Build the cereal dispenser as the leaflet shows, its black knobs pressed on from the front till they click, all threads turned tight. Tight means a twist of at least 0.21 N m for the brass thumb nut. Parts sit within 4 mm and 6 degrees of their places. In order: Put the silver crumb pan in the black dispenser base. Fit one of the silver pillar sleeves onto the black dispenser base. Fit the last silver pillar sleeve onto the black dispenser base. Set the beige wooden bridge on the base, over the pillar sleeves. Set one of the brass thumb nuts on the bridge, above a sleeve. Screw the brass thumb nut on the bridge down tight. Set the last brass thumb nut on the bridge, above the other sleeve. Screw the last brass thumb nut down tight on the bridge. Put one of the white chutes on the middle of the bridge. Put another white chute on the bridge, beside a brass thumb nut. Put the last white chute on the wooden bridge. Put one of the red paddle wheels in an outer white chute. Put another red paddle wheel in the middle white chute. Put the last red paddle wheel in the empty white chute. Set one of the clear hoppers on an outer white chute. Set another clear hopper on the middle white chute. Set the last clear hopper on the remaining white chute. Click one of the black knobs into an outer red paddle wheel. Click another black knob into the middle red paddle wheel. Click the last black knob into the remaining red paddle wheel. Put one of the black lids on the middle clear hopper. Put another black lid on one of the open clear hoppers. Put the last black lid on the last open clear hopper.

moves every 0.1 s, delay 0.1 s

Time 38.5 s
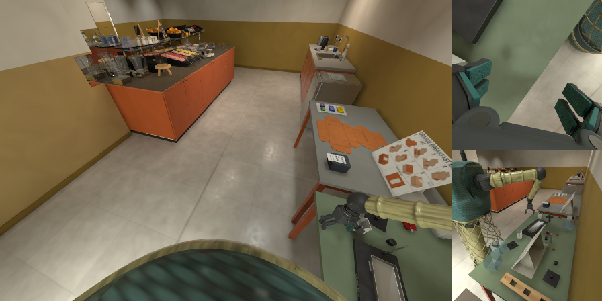C544 R641709324500600496400500506112e677565247 E523543

R500500499 B500500517
R501500498 B503500505
B509500499
B518500499
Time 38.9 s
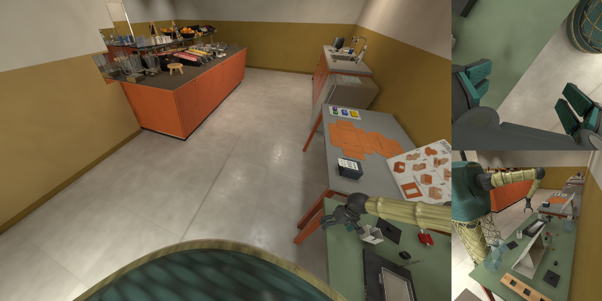C543 R642709324500600496400500506112e677565251 E523543

B526500500
B534500500
B542500500
B548500499
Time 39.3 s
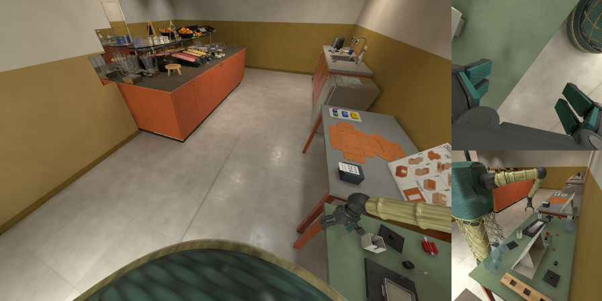C543 R642709324500600496400500506112e676565248 E523543

B554500499
B559500500
B562500500
B564500500
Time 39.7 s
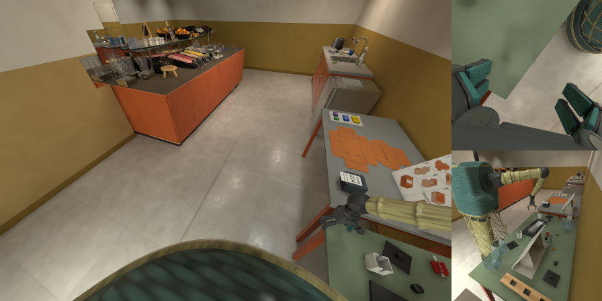C543 R641709324500600496400500506112e675565247 E523543

B564500500
B564500500
B562500500
B560500500
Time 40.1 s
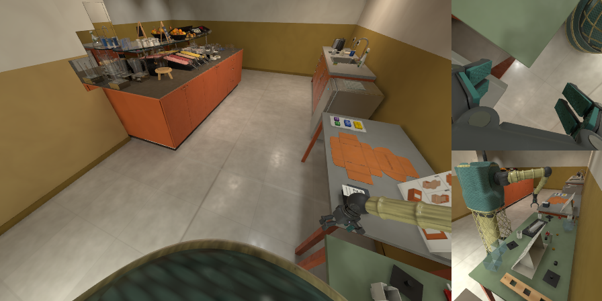C544 R641709324500600496400500506112e675565247 E523543

B556500500
B550500500
B543500500
B536500500
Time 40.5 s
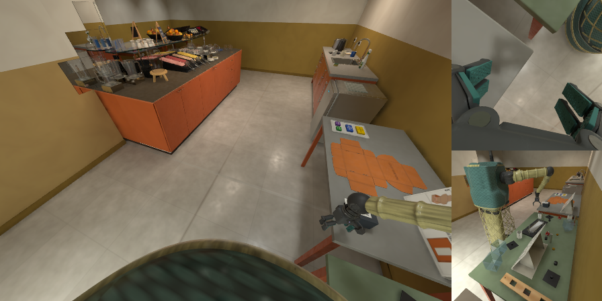C544 R641710324499600496400500506112e675565248 E523543

B528500500
B520500500
B511500500
B503500497
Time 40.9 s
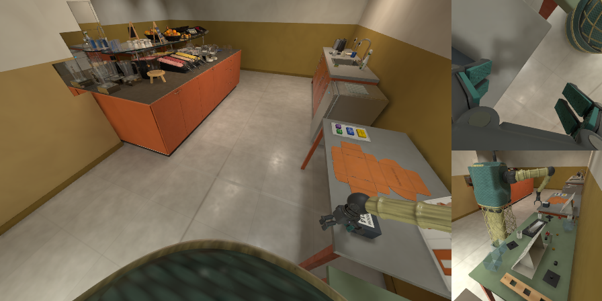C544 R641710324499600496400500506112e676565249 E523543

B500500487
B500500472
R501500499 B500500457
R501500498 B499500445
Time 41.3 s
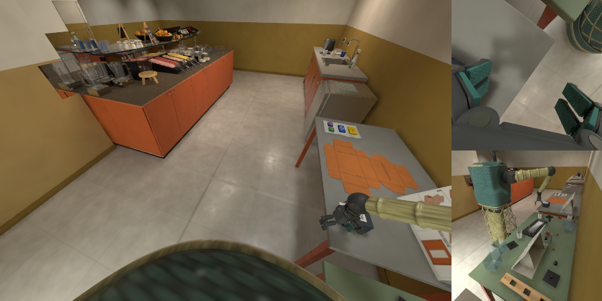C544 R642709324500600496400500506112e676565253 E523543

B499500437
R499498498 B500500432
R499499499500501500500 B500500431
R500500500 B500500432
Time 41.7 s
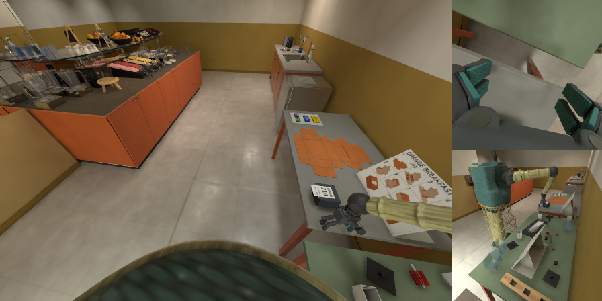C543 R642709324500600496400500506112e676565255 E523543

B500500439
B500500449
R498499501 B500500461
R498499502 B500500475
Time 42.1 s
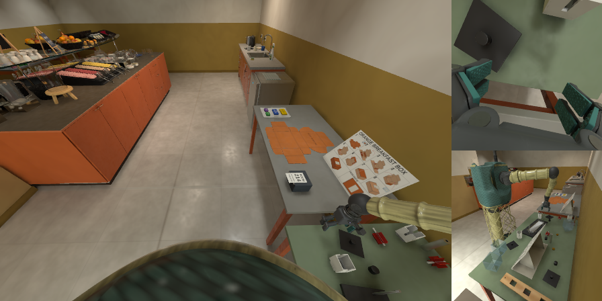C543 R642709323499600496400499507112e676565253 E523543

R498500502
R498500502500499499500
R499500502
hold
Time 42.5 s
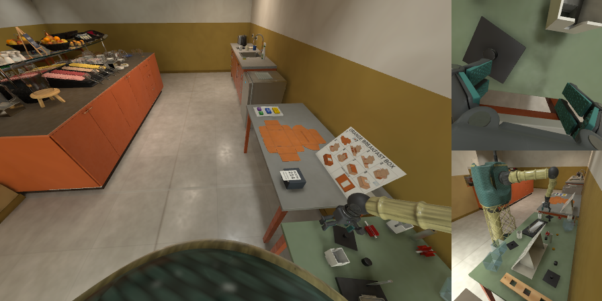C544 R641709324500600496400500506112e677565250 E523543

hold
hold
E491502
E468508
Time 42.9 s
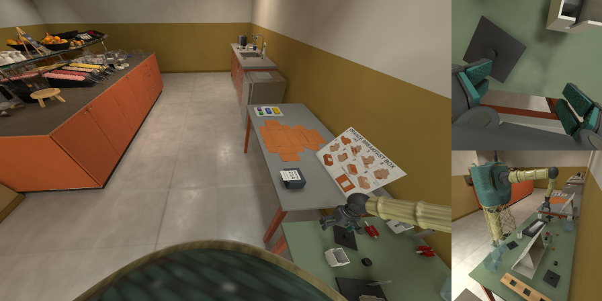C544 R641709324500600496400500506112e676565251 E522543

E435516
E402524
E377530
E365533
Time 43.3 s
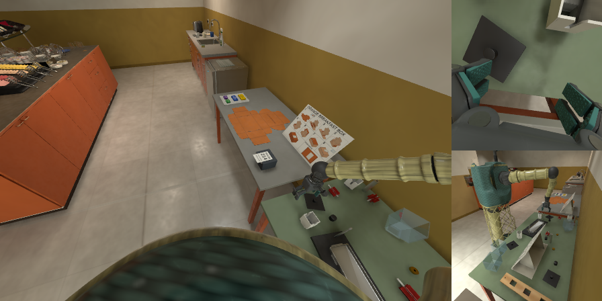C548 R607708362501600497403500477112e662563302 E506548

E366532
E381529
E409522
E446513
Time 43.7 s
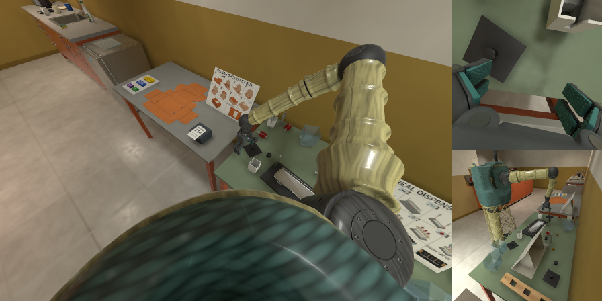C556 R520705400503600498430500428112e598561378 E473555

hold
hold
hold
hold
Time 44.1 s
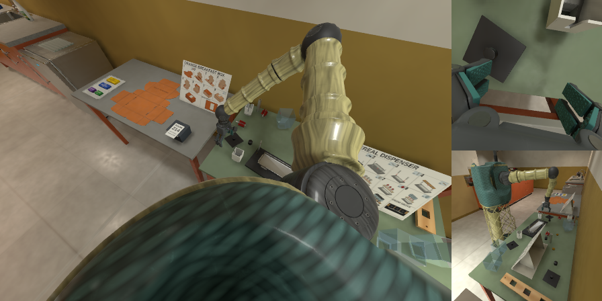C557 R497704402503600498440500420112e578560391 E466557

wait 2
R507496511500500500460
R516493523500499500460
R525490535500498500460e524497492
R531488544500497500460e529500490
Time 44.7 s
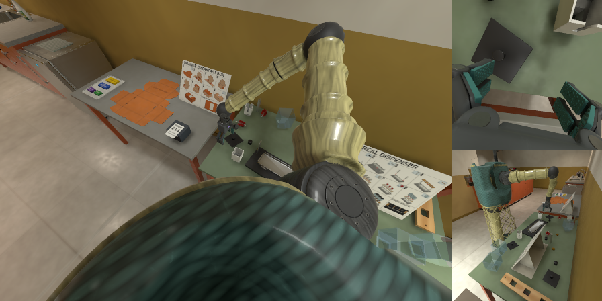C557 R501703407503600498441500419098e581559390 E466557

R534486549500495501478e527500490
R535486550501494501500e525499490
R535485551501494500500e520503492
R536485551501494500500e517504493
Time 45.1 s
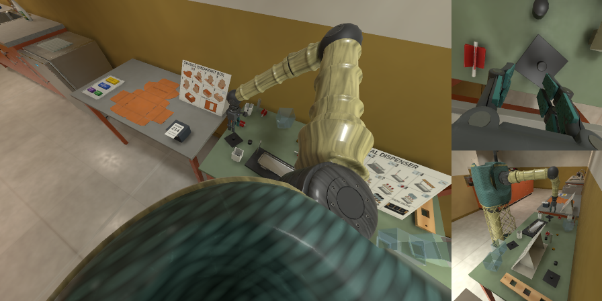C557 R515697427502600498447500416052e593559385 E466557

R536486551501494500500e512504495
R537487551501494500500e509504496
R536486552501494500500e505505498
R536486551501494500500e501506500
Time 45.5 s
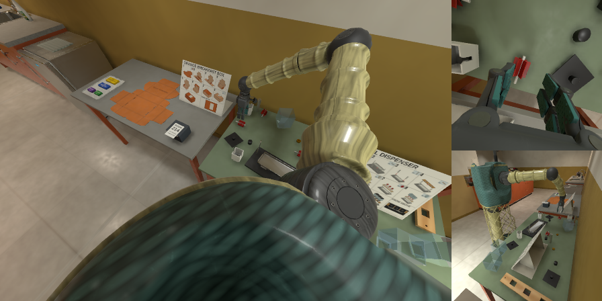C557 R532691450502600499455500411052e599561383 E466557

R535486551501494500500e497508502
R536487552501494500500
R534488552501495500500
R532490550501496500500
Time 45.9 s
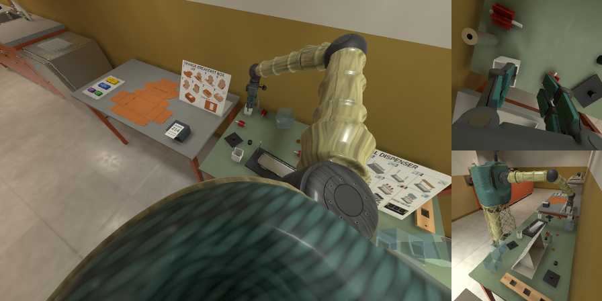C557 R549686473501600499463499407052e597565384 E466557

R527493542501497500500
R521496532502498499500
R510498517502499499500
R502499504
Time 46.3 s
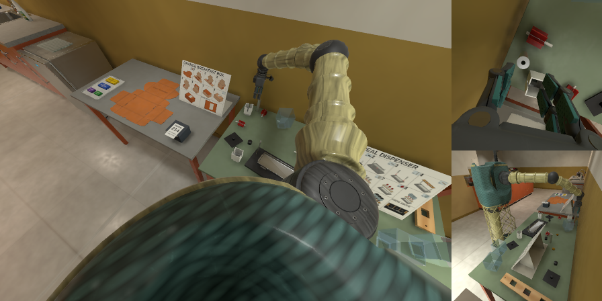C557 R561683491500600499467499405052e588571387 E466557

hold
hold
hold
hold
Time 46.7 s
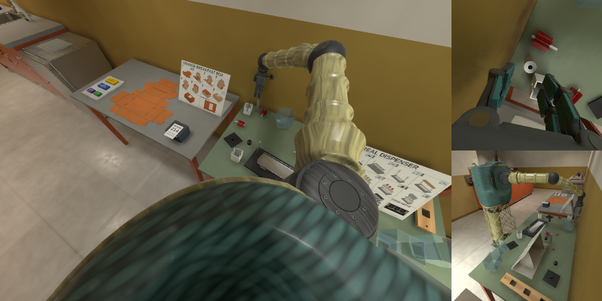C558 R560683492501600500468500405052e585571386 E466557

R497498497
R496497496e500507500
Re500510501
hold
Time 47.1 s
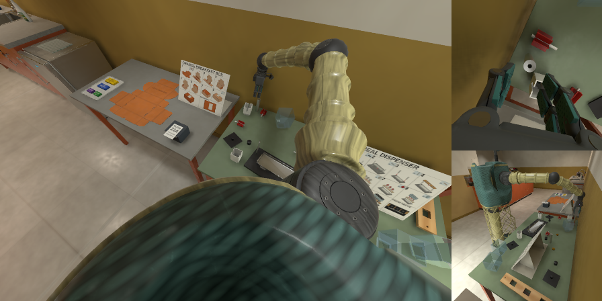C558 R559682491501600500468501405052e585570385 E466557

hold
hold
R507514496
R513528494
